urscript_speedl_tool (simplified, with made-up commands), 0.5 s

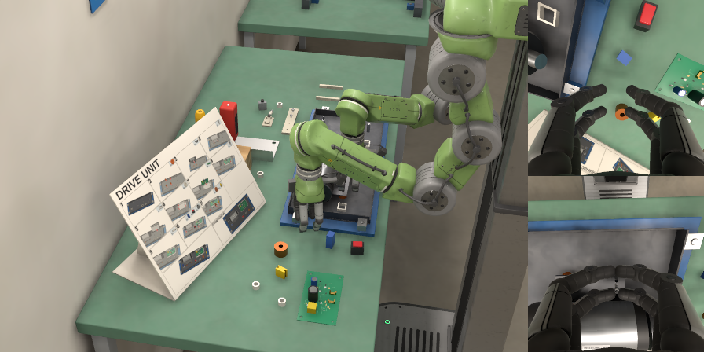R 212 1193 1511, 1 100 -1, -20 0 -98, 0, tips 18 -7 130, 18 6 130, -18 10 132, -18 -9 131. L 88 1163 1335, -1 100 1, 15 1 -99, 27, tips 18 22 146, 18 -21 146, -18 -22 146, -18 22 146. Base. Camera 1246, -1 61 79, 100 2 0

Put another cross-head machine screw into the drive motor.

right: speedl(in_tool([0.001, 0.001, 0.023, -0.01, 0.01, 0.00]), a=5)
right: rq_move(255)
right: set_thumb([0.000, 0.000, 0.000])
right: set_index([0.000, 0.000, 0.000])
right: set_middle([0.000, 0.000, 0.000])
right: set_ring([0.000, 0.000, 0.000])
left: speedl(in_tool([0.000, 0.000, 0.000, 0.00, 0.00, 0.00]), a=5)
left: rq_move(200)
left: set_thumb([0.000, 0.000, 0.000])
left: set_index([0.000, 0.000, 0.000])
left: set_middle([0.000, 0.000, 0.000])
left: set_ring([0.000, 0.000, 0.000])
set_base([0.000, 0.000, 0.000])
